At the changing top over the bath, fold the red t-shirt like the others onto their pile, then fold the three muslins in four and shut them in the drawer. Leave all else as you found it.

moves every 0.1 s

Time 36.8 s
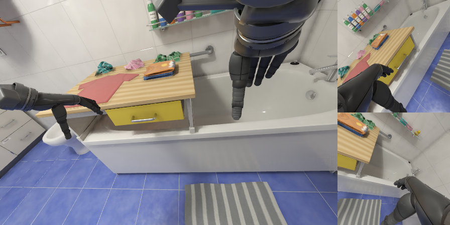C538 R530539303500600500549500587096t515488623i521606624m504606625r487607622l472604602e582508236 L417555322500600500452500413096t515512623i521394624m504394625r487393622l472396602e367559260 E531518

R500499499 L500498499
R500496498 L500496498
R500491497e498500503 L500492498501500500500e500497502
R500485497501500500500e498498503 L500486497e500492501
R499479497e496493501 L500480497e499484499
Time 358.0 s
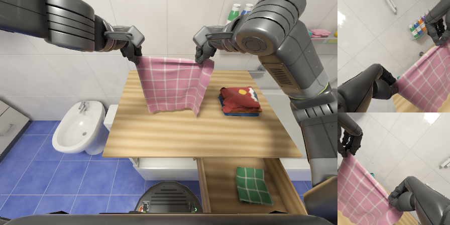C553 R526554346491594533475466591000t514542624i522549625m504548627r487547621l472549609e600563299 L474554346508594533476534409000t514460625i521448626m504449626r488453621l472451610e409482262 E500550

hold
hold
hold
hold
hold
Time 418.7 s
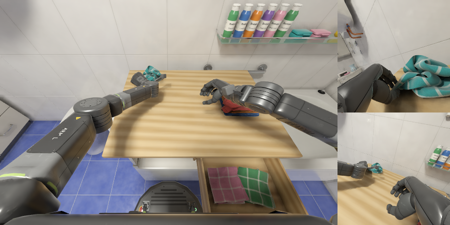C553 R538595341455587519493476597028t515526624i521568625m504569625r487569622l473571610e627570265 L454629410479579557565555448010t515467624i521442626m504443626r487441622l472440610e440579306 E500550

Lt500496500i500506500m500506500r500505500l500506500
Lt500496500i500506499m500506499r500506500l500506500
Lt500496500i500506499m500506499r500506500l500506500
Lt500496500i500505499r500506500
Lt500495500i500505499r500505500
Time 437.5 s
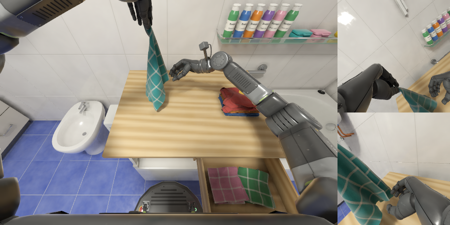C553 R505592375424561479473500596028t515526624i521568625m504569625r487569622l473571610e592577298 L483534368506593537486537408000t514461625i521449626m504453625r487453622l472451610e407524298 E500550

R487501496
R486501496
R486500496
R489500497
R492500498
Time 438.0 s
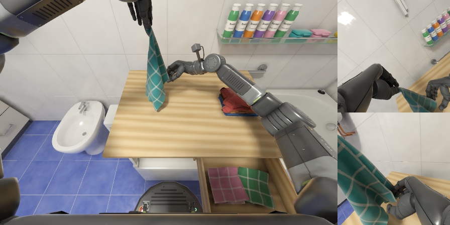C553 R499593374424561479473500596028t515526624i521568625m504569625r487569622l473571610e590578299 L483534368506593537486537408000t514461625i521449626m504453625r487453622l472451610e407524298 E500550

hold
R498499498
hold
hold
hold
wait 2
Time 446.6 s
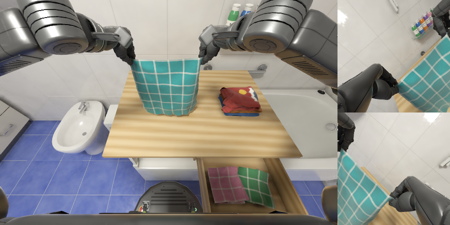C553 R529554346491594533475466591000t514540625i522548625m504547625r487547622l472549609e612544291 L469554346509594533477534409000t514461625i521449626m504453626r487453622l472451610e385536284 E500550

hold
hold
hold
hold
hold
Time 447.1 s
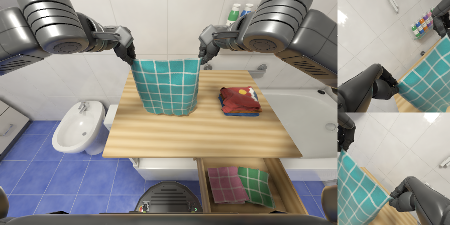C553 R529554346491594533475466591000t514540625i522548625m504547625r487547622l472549609e612544291 L469554346509594533477534409000t514461625i521449626m504453626r487453622l472451610e385536284 E500550

hold
hold
hold
hold
hold
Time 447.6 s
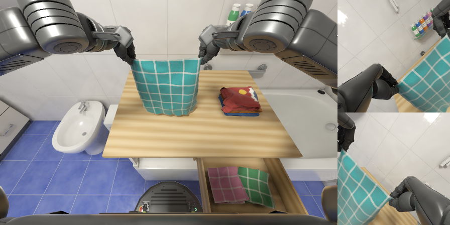C553 R529554346491594533475466591000t514540625i522548625m504547625r487547622l472549609e612544291 L469554346509594533477534409000t514461625i521449626m504453626r487453622l472451610e385536284 E500550

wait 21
R500500498 L500500497
R500502496500501500500 L500502496
R501505495 L500505495499499501500
R501508493499502500500 L500508494499498501500
R501511493499502499500 L500511493498498501500
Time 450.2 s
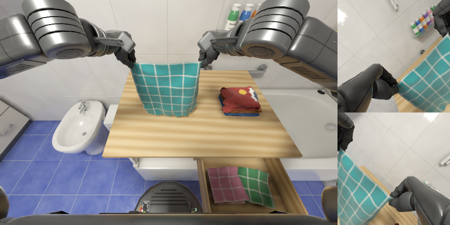C553 R529557345491594532477467592000t514540625i522548625m504547625r487547622l472549609e612545291 L469556344508594532478533408000t514461625i521449626m504453626r487453622l472451610e385536285 E500550

R500514493498503499500 L499514493498497500500
R499515494497503499500 L499515494497496501500
R499516496497504499500 L500516496497496501500
R500514501498503499500 L500514501497497501500
R500513507498502500500e498502502 L500513507e503502502
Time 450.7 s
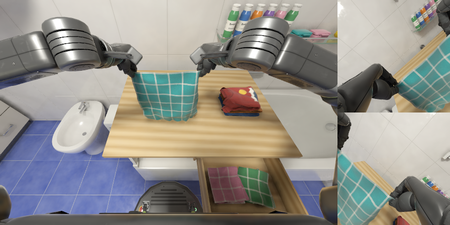C553 R529564343495596529481471594000t514540625i522549625m504547625r487547622l472549609e611548292 L468564342505596528483529406000t514461625i521449626m504453626r487453622l472451610e386539286 E500550

R500511513497501500500 L500510513498499500500
R500509518498501499500 L500509518498499500500
R500509522498501499500 L500509523497499501500
R500509525498502500500 L500509525498499501500
R500508525498502500500 L500509524498498500500
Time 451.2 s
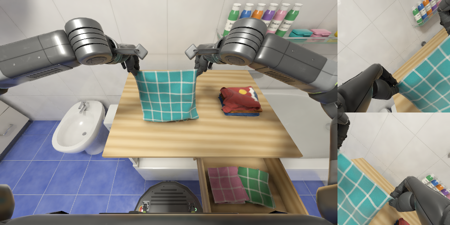C553 R529570354496597524483476596000t514540625i522549625m504547625r487547622l472549609e608549294 L468570354503597524485524404000t514461625i521449626m504453626r487453622l472451610e389540289 E500550

R500509523498501500500 L500509522498499500500
R500510520498500500500 L500510520
R500511518 L500511519499500500500
R499511518499500499500 L500511518499499500500
R500511518499500499500 L500511518499499500500e507502506
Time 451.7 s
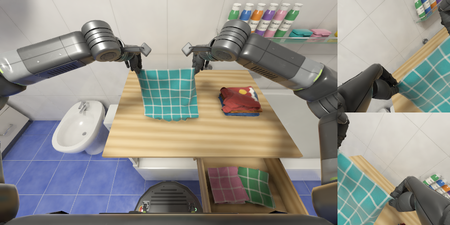C553 R529576365497598520483479596000t514540625i522549625m504547625r487547622l472549609e604552297 L468576364503598520486521403000t514461625i521449626m504453626r487453622l472451610e393543293 E500550

R500512518499500500500 L500512518499500500500
R500512517499500500500 L499511518499500500500
R500512517499500500500 L500512517498500501500
R500512517499500500500e492502505 L500512517
R500513517 L500513517
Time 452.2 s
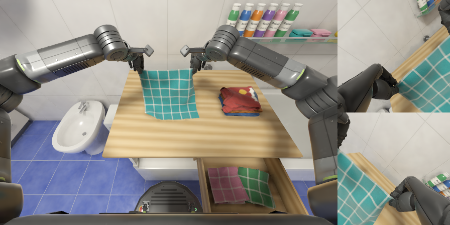C553 R529583374497598518483482597000t514540625i522549625m504547625r487547622l472549609e600555299 L468583374502598518485518403000t514461625i521449626m504453626r487453622l472451610e397545296 E500550

R500512517500500500500 L500513516500501500500
R500513516500499500500 L500512516
R500513516500499500500 L500513516500501500500
R500513516500499500500 L500513516500501500500
R500512515500499500500 L500512515
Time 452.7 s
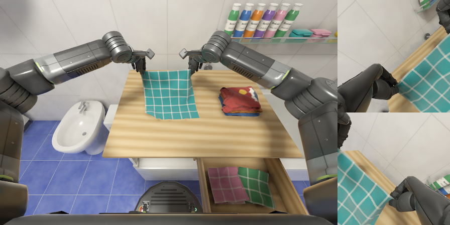C553 R529590383497598517482483597000t514540625i522549625m504547625r487547622l472549609e596557301 L468590383502599517484517403000t514461625i521449626m504453626r487453622l472451610e401549299 E500550

R500511513 L500511513501501500500
R500510511501499500500 L499510511501501500500
R500507509 L500507509
R500506507 L500506507
R500503504 L500504504
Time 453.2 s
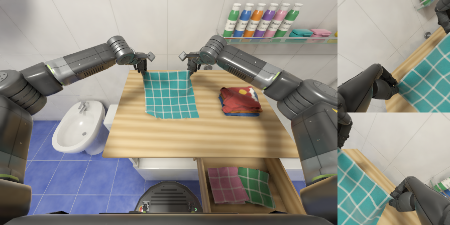C553 R529595389497598517481482597000t514540625i522549625m504547625r487547622l472549609e593560303 L468595388502598517483517403000t514461625i521449626m504453626r487453622l472451610e404552301 E500550

R500502502 L500502502500501500500
hold
hold
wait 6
R500499499500499500500
hold
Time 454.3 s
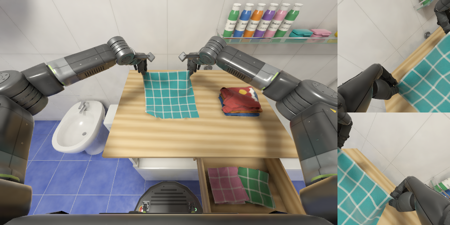C553 R528596389497598518480482596000t514540625i522549625m504547625r487547622l472549609e593560303 L468596389503598517482517403000t514461625i521449626m504453626r487453622l472451610e405552301 E500550

hold
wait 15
R500497498 L500497498
R500495497 L500495497
R501491495 L500491495
R501489493 L500488494501500499500e496493498
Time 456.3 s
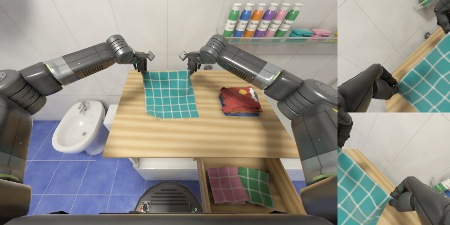C553 R529594388497598517480482596000t514540625i522549625m504547625r487547622l472549609e593560303 L468593387503598517482518403000t514461625i521449626m504453626r487453622l472451610e404552301 E500550

R500485491 L500485492
R500483490e504491499 L500483489
R500481488e506489498 L500481488
R501481487 L500480487
R500482486500500500500 L500481486
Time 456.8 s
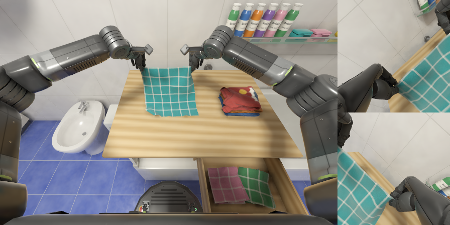C553 R529585383497598518480482596000t514540625i522549625m504547625r487547622l472549609e596555302 L468585382503598518482519403000t514461625i521449626m504453626r487453622l472451610e401547299 E500550

R500481486501500501500 L500481486501499500500
R500483486 L500483485
R500483485 L500482485501500499500
R500484484 L500483485
R500484483501500500500 L500484483
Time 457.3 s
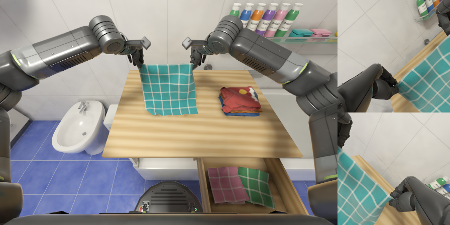C553 R529577376496598519480481596000t514540625i522549625m504547625r487547622l472549609e600552300 L468576375504598520483520404000t514461625i521449626m504453626r487453622l472451610e397544296 E500550

R500486483 L500485482501500500500
R500486482501500500500 L500484482
R501486481501500500500 L501485482501500500500e495491495
R501486481501500500500 L500485481501500500500e494490494
R500487481501499500500 L500486481
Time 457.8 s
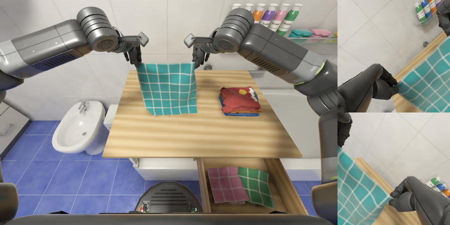C553 R529570367496598521480478596000t514540625i522549625m504547625r487547622l472549609e603550298 L468569366504597522483522404000t514461625i521449626m504453626r487453622l472451610e394540293 E500550

R500488481501499500500 L500487481501500500500
R500487482 L500486482
R500487483501500501500e505493496 L500487482501500500500
R500489485e505493496 L501489485
R501493487501500500500 L500491488501500500500
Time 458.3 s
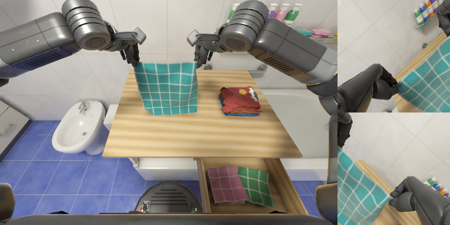C553 R529565359495597523480477595000t514540625i522549625m504547625r487547622l472549609e607547296 L468563358504597523483524404000t514461625i521449626m504453626r487453622l472451610e391538291 E500550

R500495491 L500493492
R500496495 L500496494
hold
hold
hold
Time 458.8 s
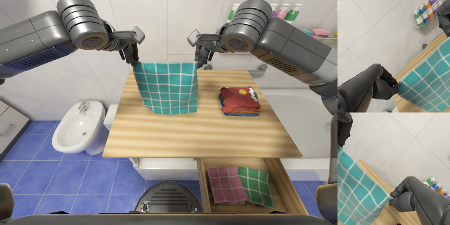C553 R529564357495597523480476595000t514540625i522549625m504547625r487547622l472549609e607547295 L468562357504597524483524405000t514461625i521449626m504453626r487453622l472451610e390537290 E500550

hold
hold
hold
hold
hold
hold
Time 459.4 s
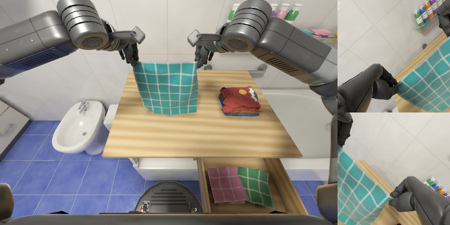C553 R529564357495597523480476595000t514540625i522549625m504547625r487547622l472549609e607547295 L468562357504597524483524405000t514461625i521449626m504453626r487453622l472451610e390537290 E500550

hold
R500499498
hold
R500498499 L500497499
R500495499 L500495498
R500492497501501500500 L500491498501500500500
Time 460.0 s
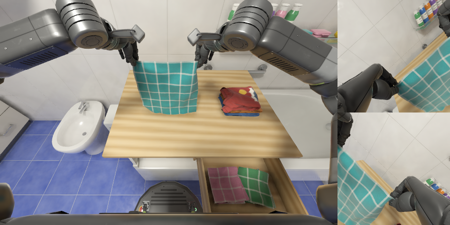C553 R529563357495597523480476595000t514540625i522549625m504547625r487547622l472549609e607546295 L468561356504597524483524405000t514461625i521449626m504453626r487453622l472451610e390537290 E500550

R500487495 L500487495
R500485493501501500500 L500485493501500499500
R500486490502500500500 L500486491502501499500
R500489488502500501500 L500488489
R500491485502500501500 L500491485502500500500
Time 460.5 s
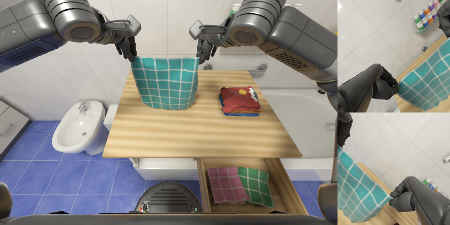C553 R529557353494596526481473594000t514540625i522548625m504547625r487547622l472549609e608544295 L468555353505596526482527405000t514461625i521449626m504453626r487453622l472451610e389535289 E500550

R500493482502500500500 L500493482503500500500
R501496481502500500500 L501496481
R500499482502500500500 L501499482502500500500
R500502483 L500502483e495497494
R500504485501500500500 L500504485501500499500
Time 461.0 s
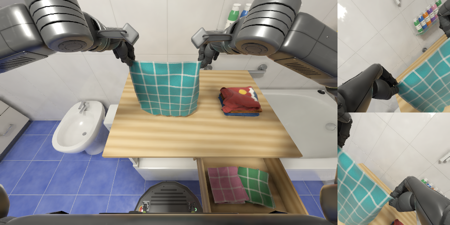C553 R529557345494595529481470593000t514540625i522548625m504547625r487547622l472549609e610544293 L468555344505595530483531406000t514461625i521449626m504453626r487453622l472451610e387534286 E500550

R501504488 L500503488
R500503492e504499497 L500503491500500500500
hold
R500499498
hold
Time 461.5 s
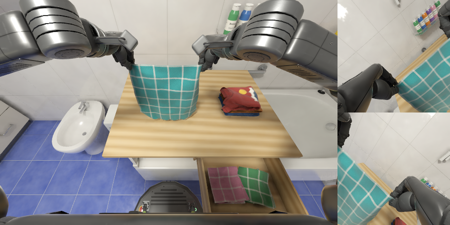C553 R529558342494595530481470593000t514540625i522548625m504547625r487547622l472549609e611544292 L468556342506595530483531406000t514461625i521449626m504453626r487453622l472451610e385534285 E500550

hold
hold
hold
hold
hold
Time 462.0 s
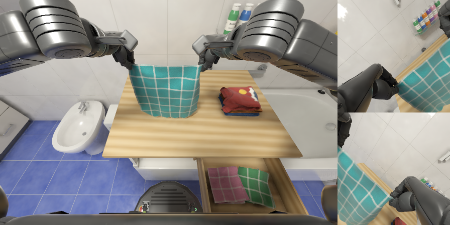C553 R529558342494595530481470593000t514540625i522548625m504547625r487547622l472549609e611544292 L468556342506595530483531406000t514461625i521449626m504453626r487453622l472451610e385534285 E500550

hold
hold
hold
hold
hold
hold
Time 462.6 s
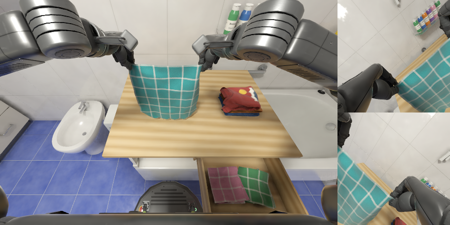C553 R529558342494595530481470593000t514540625i522548625m504547625r487547622l472549609e611544292 L468556342506595530483531406000t514461625i521449626m504453626r487453622l472451610e385534285 E500550

hold
hold
hold
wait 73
R500499501 L501499501
R500498504 L501499504
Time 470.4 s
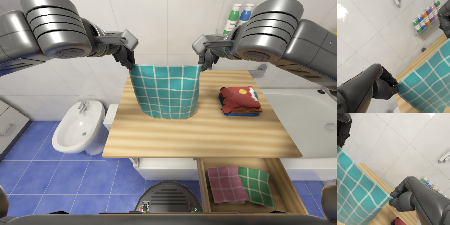C553 R529558343494595530481470593000t514540625i522548625m504547625r487547622l472549609e611544292 L468556342506595530483531406000t514461625i521449626m504453626r487453622l472451610e386534285 E500550

R500498508 L500498508
R500498513499500500500 L500498513499500500500
R500498518 L500498518498500500500
R500497522498500500500 L500499522498500501500
R500497525498500500500 L500498525498500501500
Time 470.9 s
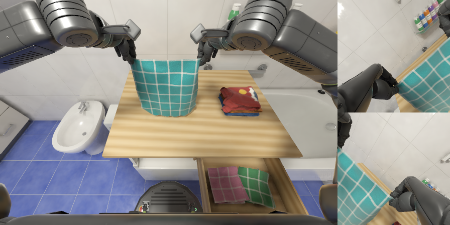C553 R529557352494596527481472594000t514540625i522548625m504547625r487547622l472549609e609544294 L468556351505596527482528406000t514461625i521449626m504453626r487453622l472451610e388534288 E500550

R499497526498500500500 L500498526498500501500
R500497526498500500500 L500498526498500500500
R500497525498500500500 L500499525498500500500e511497508
R500497526498500499500 L500498525498500500500
R499498526498500499500e488495508 L500498525498499501500
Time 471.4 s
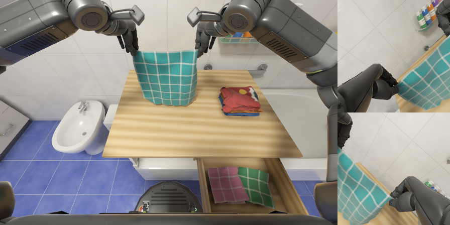C553 R529556366495597523480477595000t514540625i522549625m504547625r487547622l472549609e603543298 L468555365504597523482523404000t514461625i521449626m504453626r487453622l472451610e393534292 E500550

R500499526 L500499526
R500498526499500500500 L500499526499500500500
R500499525498500500500 L500499526498500500500
R500498525 L500499526
R500499526499500499500 L500500526499500501500
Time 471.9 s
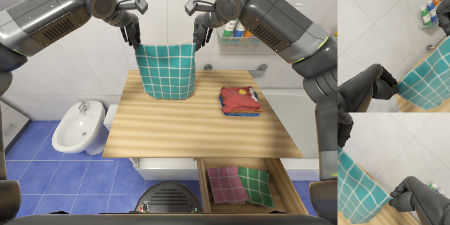C553 R529557378495598520480480596000t514540625i522549625m504547625r487547622l472549609e596542302 L468556377504598519483520404000t514461625i521449626m504453626r487453622l472451610e401534298 E500550

R500499526499501499500 L500500525499500501500
R499499526498500500500 L500500525498500500500
R500500525498500500500 L499501525498500500500
R500500525 L499501525
R500500523499500499500 L500501524499500501500e522498510
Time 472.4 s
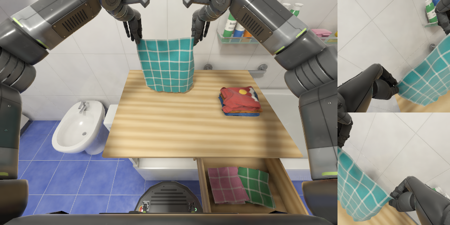C553 R528557393496599516480484597000t514540625i522549625m504547625r487547622l472549609e586541306 L468557392503599516482516403000t514461625i521449626m504453626r487453622l472451610e410534303 E500550

R500500520 L500501520e520496508
R500499516499500500500 L501500516499500500500
R500498510 L500499510
R499501505 L500501505
hold
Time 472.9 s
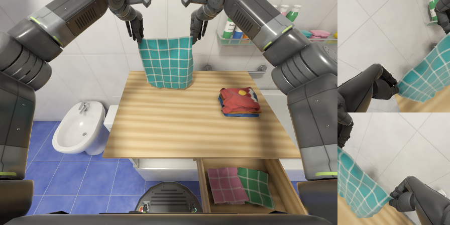C553 R528559400497599514480485597000t514540625i522549625m504547625r487547622l472549609e579540309 L468559399503599514482514403000t514461625i521449626m504453626r487453622l472451610e418535306 E500550

R500498500
L500498499
hold
R500499498
hold
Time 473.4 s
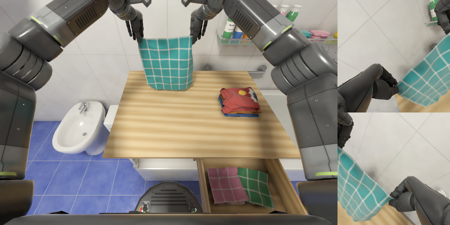C553 R528559400497599515480485597000t514540625i522549625m504547625r487547622l472549609e579540309 L468559399503599514482514403000t514461625i521449626m504453626r487453622l472451610e418535306 E500550

hold
R500500498 L500500498
R500501497 L500501496
R500502495499500500500 L500503495499500501500
R501504493 L500505493
